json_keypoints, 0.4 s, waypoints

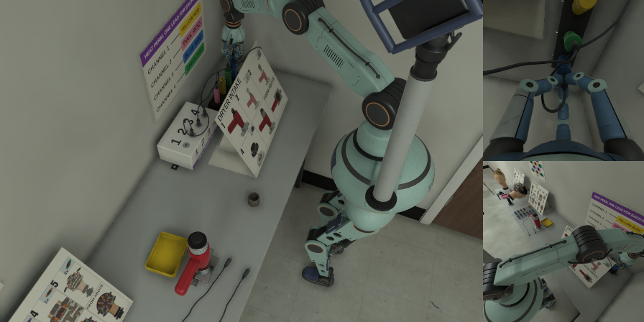R 615 -282 140, 1 -1 -100, 97 -25 1, 7, tips 0 -10 146, 10 5 147, -12 6 146. Base. Camera 53 961 1276, 23 -54 -81, -92 -39 0
{"arm": {"points": [614.3, -281.1, 259.6, 602.6, -278.4, 139.5, 628.3, -285.1, 139.8], "thumb": [0.0, -9.5, 146.0], "index": [10.0, 5.3, 146.6], "middle": [-11.5, 6.0, 146.3]}, "base": [0.0, 0.0, 0.000]}

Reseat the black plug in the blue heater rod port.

{"arm": {"points": [613.4, -281.1, 266.4, 600.2, -278.0, 146.2, 628.8, -285.5, 146.5], "thumb": [0.0, 7.4, 135.0], "index": [-14.8, -8.5, 128.7], "middle": [12.4, -6.8, 129.4]}, "base": [-0.1, 0.1, 0.000]}
